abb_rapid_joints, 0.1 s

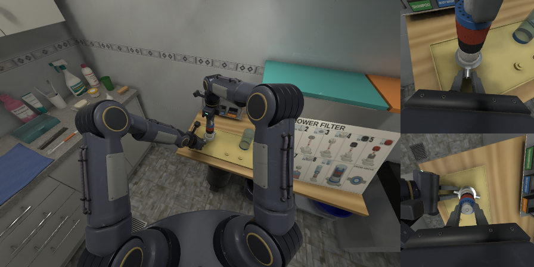R joints -22 45 -14 70 -10 70 140, 567 -127 146, 0 0 -100, 82 -57 0, 31. L joints -16 54 6 100 -32 -4 -7, 536 -85 27, 41 -55 -73, -80 -60 0, 21. Torso joints 520. Base. Camera 51 -10 679, 64 -8 -76, -12 -99 0
T_ROB_R: MoveAbsJ [-21.5,44.6,-14.1,70.3,-10.4,70.0,139.8], vmax, fine, tool0;
T_ROB_R: g_MoveTo 31.5;
T_ROB_L: MoveAbsJ [-16.3,54.5,5.9,100.3,-31.7,-3.7,-6.9], vmax, fine, tool0;
T_ROB_L: g_MoveTo 20.5;
Set_torso [519.7];
Set_base [0.0,0.0,0.0];

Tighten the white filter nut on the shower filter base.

T_ROB_R: MoveAbsJ [-21.4,44.5,-14.0,70.3,-10.4,70.1,139.6], vmax, fine, tool0;
T_ROB_R: g_MoveTo 35.4;
T_ROB_L: MoveAbsJ [-16.5,54.4,5.7,100.3,-31.6,-3.8,-6.9], vmax, fine, tool0;
T_ROB_L: g_MoveTo 0.0;
Set_base [0.1,0.1,0.0];
